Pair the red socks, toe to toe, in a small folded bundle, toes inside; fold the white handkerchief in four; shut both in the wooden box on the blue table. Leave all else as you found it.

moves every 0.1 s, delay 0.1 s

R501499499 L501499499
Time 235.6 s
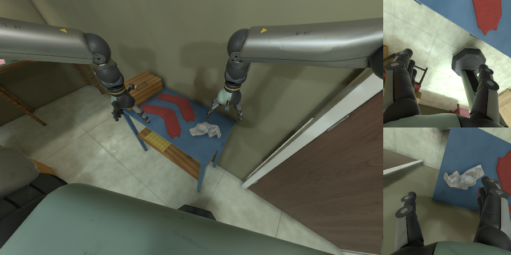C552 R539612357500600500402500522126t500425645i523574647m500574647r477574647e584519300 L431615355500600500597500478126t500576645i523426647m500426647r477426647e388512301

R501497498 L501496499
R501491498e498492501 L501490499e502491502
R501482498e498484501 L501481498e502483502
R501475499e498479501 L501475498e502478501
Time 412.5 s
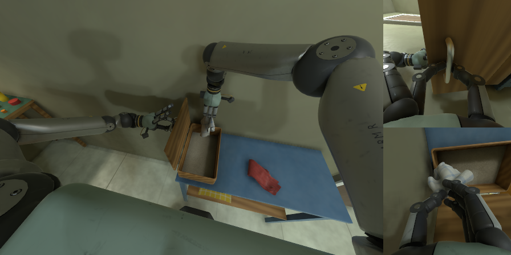C552 R525623369500600500479500402000t500490645i523500646m500507648r477498646e563531307 L480622351600507496493600502003t500511645i523397629m500491646r477399631e373567295

hold
hold
hold
hold
hold
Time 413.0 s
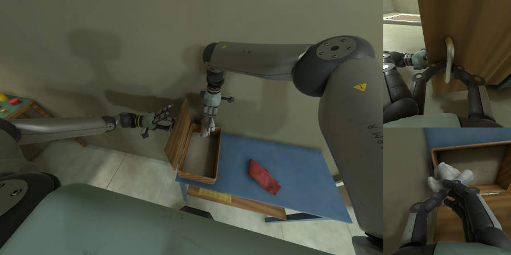C552 R525623369500600500479500402000t500490645i523500646m500507648r477498646e563531307 L480622351600507496493600502003t500511645i523397629m500491646r477399631e373567295

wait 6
R503497496 L498501500499500498500
R505495494 L494502500499500496500
R508493491 L493502500499500495500
R510492489 L494502500499500496500t500502500m500498500
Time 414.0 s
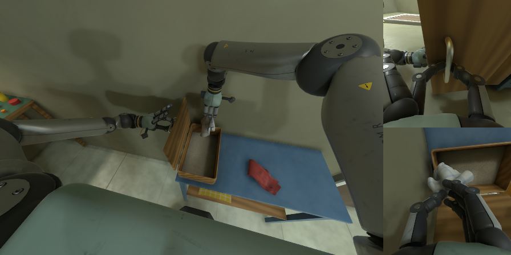C552 R526622368500600500478500402000t500490645i523500646m500507648r477498646e567529307 L478623351600503496497600501003t500511645i523397629m500491646r477399631e374569295

R512489487 L497501499t500506500m500494500
R514487485 L499499499500500499500t500509500m500491500
R518485482500500501500 Lt500511500m500489500
R520484480 Lt500512500m500489500
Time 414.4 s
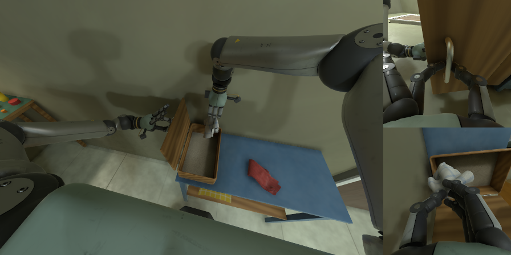C552 R531618363500600500479500402000t500490645i523500646m500507648r477498646e577524304 L477623351600500496500600500014t500517645i523397629m500485646r477399631e374570295

R522484480500500502500 Lm500490500
R522486480500500503500 Lt500505500m500491500
R523486481501500503500
R524487481501500504500e533492482 Lm500496501
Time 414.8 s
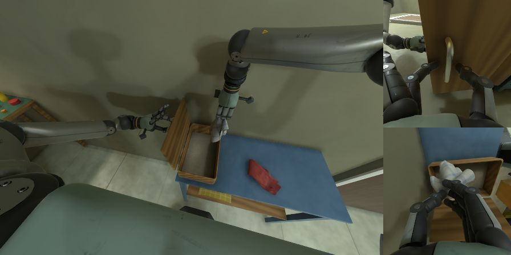C552 R540611355497600501479500402000t500490645i523500646m500507648r477498646e592520298 L477623352600500496500600500034t500526645i523397629m500474646r477399631e374571295

R524488481501500505500
R525489480501500506500 L501499499
R526489481501500506500
R526490482501500506500 L499499499m500501500
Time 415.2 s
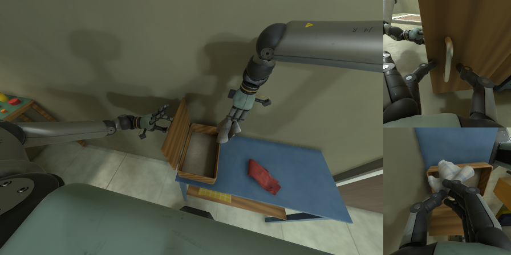C552 R550606347489599503478501402000t500490645i523500646m500507648r477498646e608518288 L477623352600500496500600500037t500526645i523397629m500472647r477399631e374570295

R526490482501500507500 L489499499m500502500
R526490482501500507500 L479498500m500503500
R526490481501500506500 L475494500502500500500
R526490481501500506500 L478488500504501501500
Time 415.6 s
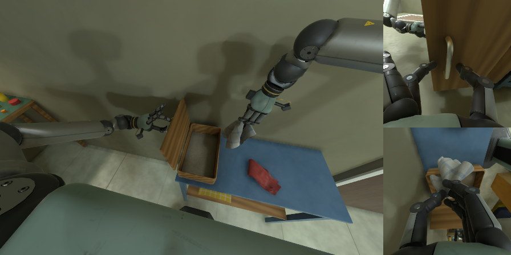C552 R561602341480598505478500402000t500490645i523500646m500507648r477498646e622520276 L470622352600500496500600500035t500526645i523397629m500474647r477399631e372569292

R527490481501500507500e525505469 L483478500507502502500
R527491482501500507500e523505469 L489467500509502502500
R527491482501500507500 L494458499512503503500
R526491482501500506500 L497452499514504504500
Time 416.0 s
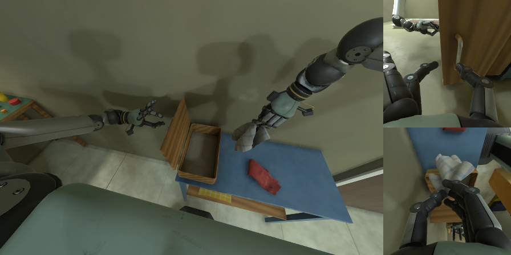C552 R572598333470595507478500402000t500490645i523500646m500507648r477498646e633523262 L464612352600503494497599511034t500526645i523397629m500474647r477399631e368562287

R524491483501500506500 L498448500516504504500
R519492485501500505500 L499450499515505503500
R516493488501500504500 L503453498516505503500
R514494491501500503500 L510458497518505503500
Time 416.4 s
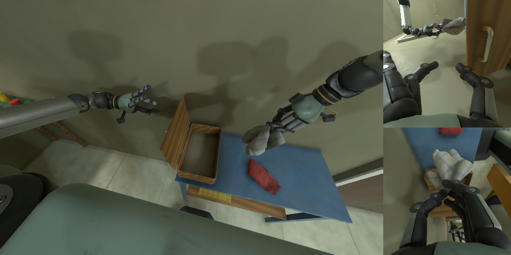C552 R581595327462592509478500402000t500490645i523500646m500507648r477498646e639527251 L463591353599511489493594534034t500526645i523397629m500475647r477399631e365556282

R511496493501500502500 L521467494519506502500
R508497494500500502500 L531474491520507502500
L541481489523507502500
L546486488523507502500
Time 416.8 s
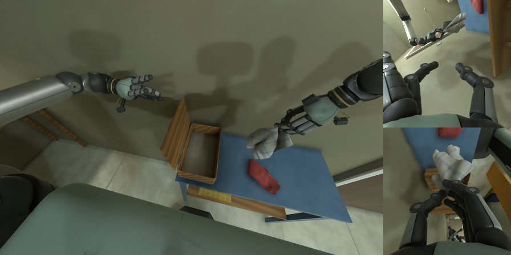C552 R586593325459591509478500402000t500490645i523500646m500507648r477498646e641529247 L473578350597519485494579561034t500526645i523397629m500475647r477399631e367554286

L547488487523508502500e513493526
L547489486523509502500t500501500m500499500e515490529
L547493487522508501500e518491529
L546499487520507501500
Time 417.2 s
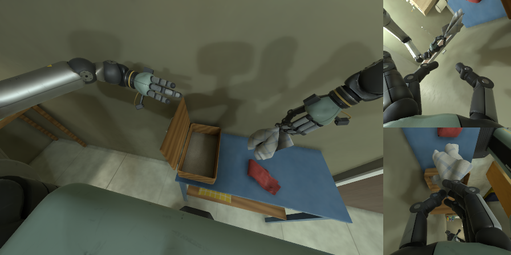C552 R585593325459591509478500402000t500490645i523500646m500507648r477498646e641529247 L494573345594527481502554584035t500527645i523397629m500474647r477399631e373550298

L544506488517506500500t500501500
L544512488515506500500
L542520489512505500500
L542524489511504500500
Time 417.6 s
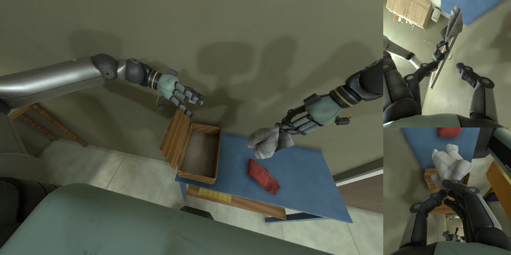C552 R585593325459591509478500402000t500490645i523500646m500507648r477498646e641529247 L513577340592533479510531594036t500527645i523397629m500474647r477399631e383550310

L541525489511503500500e530503526
Re500499501 L542525489511503500500e532502527
R500499498 L542525489511504500500
L541525489511504500500
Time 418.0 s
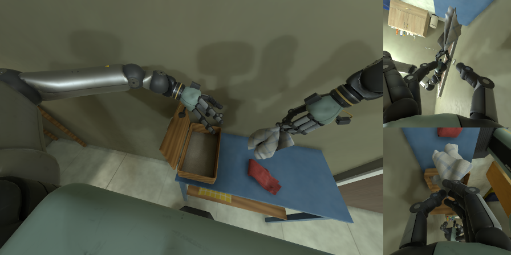C552 R585593325459591509478500402000t500490645i523500646m500507648r477498646e641528247 L531588336591537479516516597036t500528645i523397629m500474647r477399631e396551322

L541526489511504501500
L538523490511503500500
L522514494507502500500
L506505497
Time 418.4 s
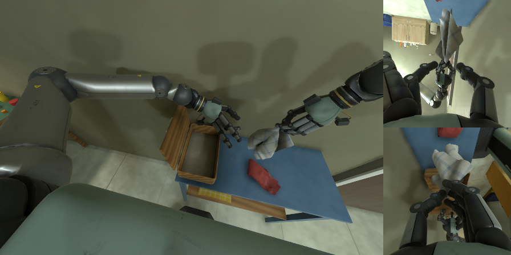C552 R585593324459591509478500402000t500490645i523500646m500507648r477498646e640529247 L548599332589540480522500598036t500528645i523397629m500474647r477399631e410555329

hold
hold
hold
hold
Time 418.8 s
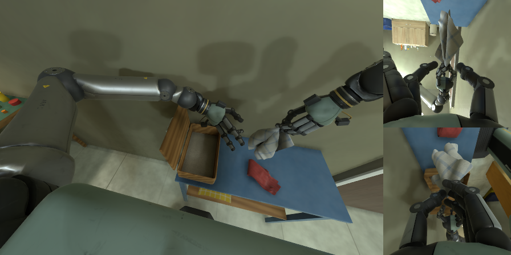C552 R585593324459591509478500402000t500490645i523500646m500507648r477498646e641529247 L549600332589541480522500597036t500528645i523397629m500474647r477399631e410555330

R499500500 L500499500
L499499500
R498499500
hold
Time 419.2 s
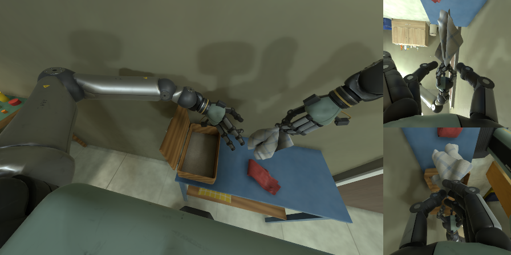C552 R585593325459591509478500402000t500490645i523500646m500507648r477498646e640529247 L549600332589541480522500598036t500528645i523397629m500474647r477399631e410555329

hold
L499499499
hold
hold
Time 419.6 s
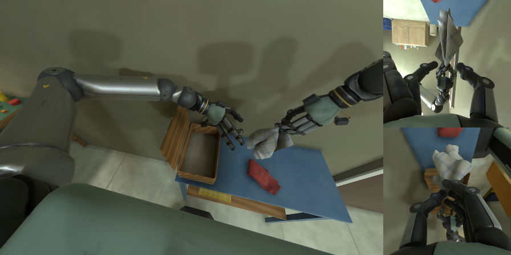C552 R585593325459591509478500402000t500490645i523500646m500507648r477498646e640529247 L549600332589541480522500598036t500528645i523397629m500474647r477399631e410555329

hold
hold
hold
hold
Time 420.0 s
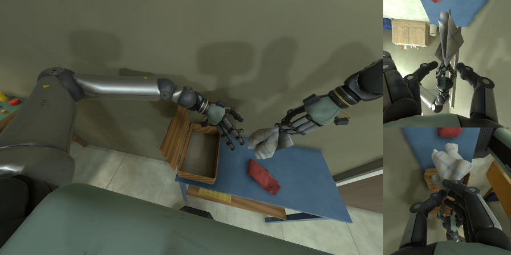C552 R585593325459591509478500402000t500490645i523500646m500507648r477498646e640529247 L549600332589541480522500598036t500528645i523397629m500474647r477399631e410555329

hold
hold
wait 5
B500498500
B500492500
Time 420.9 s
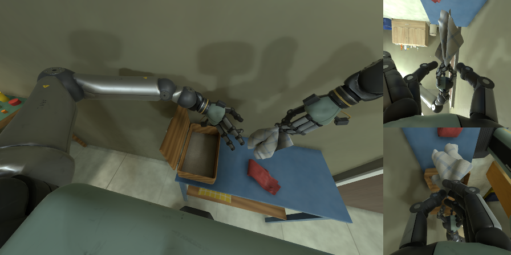C552 R585593325459591509478500402000t500490645i523500646m500507648r477498646e641529247 L549600332589541480522500598036t500528645i523397629m500474647r477399631e410555329

B500483501
B500473501
B500464500
B500456500
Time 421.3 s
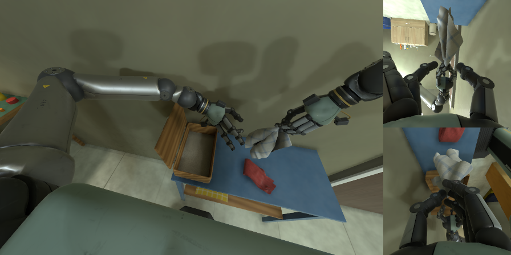C552 R586593325459591509478500402000t500490645i523500646m500507648r477498646e642529247 L549600332589541480522500598036t500528645i523397629m500474647r477399631e412555329

B500449501
B501443501
B501438501
B500436501
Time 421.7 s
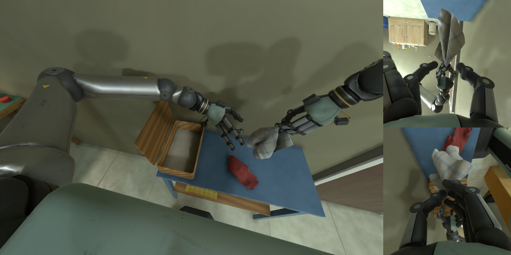C552 R585593325459591509478500402000t500490645i523500646m500507648r477498646e641529247 L549600332589541480522500598036t500528645i523397629m500474647r477399631e411555329

B500435501
B501435501
B501435501
B500439501
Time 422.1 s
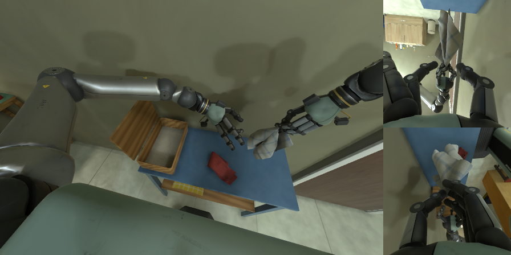C552 R585593325459591509478500402000t500490645i523500646m500507648r477498646e640529247 L549600332589541480522500598036t500528645i523397629m500474647r477399631e410555330

B500444501
B500449501
B500457500
B500465500
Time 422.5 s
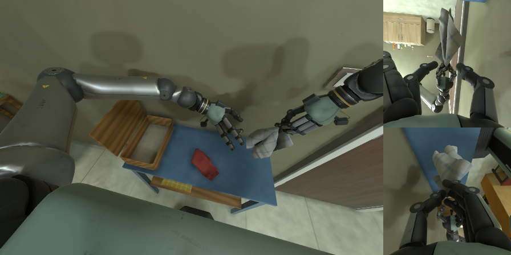C552 R585593325459591509478500402000t500490645i523500646m500507648r477498646e639529248 L548600332589541480522500598036t500528645i523397629m500474647r477399631e409555330

B500472500
B500482501
hold
hold
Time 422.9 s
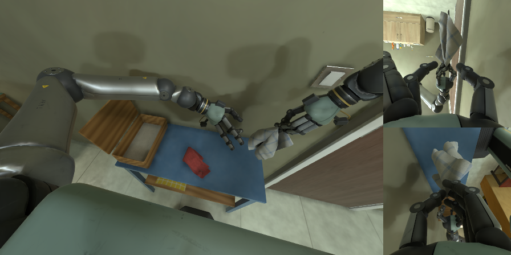C552 R584593325459591509478500402000t500490645i523500646m500507648r477498646e639528248 L548600332589541480522500598036t500528645i523397629m500474647r477399631e408555330

hold
hold
hold
hold
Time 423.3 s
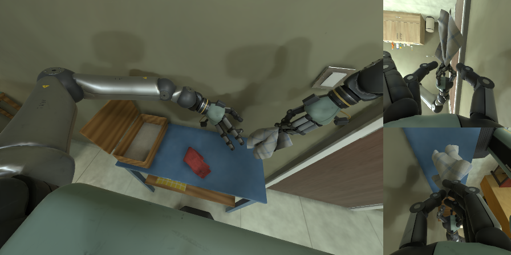C552 R585593325459591509478500402000t500490645i523500646m500507648r477498646e641529247 L549600332589541480522500598036t500528645i523397629m500474647r477399631e411555329

hold
hold
hold
hold
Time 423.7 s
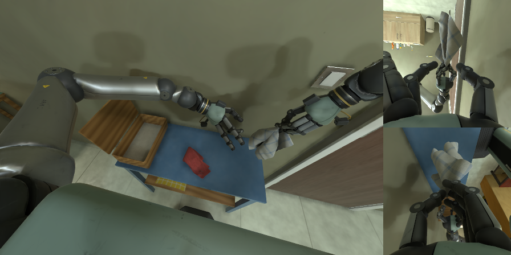C552 R585593325459591509478500402000t500490645i523500646m500507648r477498646e640529247 L549600332589541480522500598036t500528645i523397629m500474647r477399631e410555329

hold
R499499499501498499500 L499501499
R499499498501496498500 L498503499
R498499498502494497500 L496505498
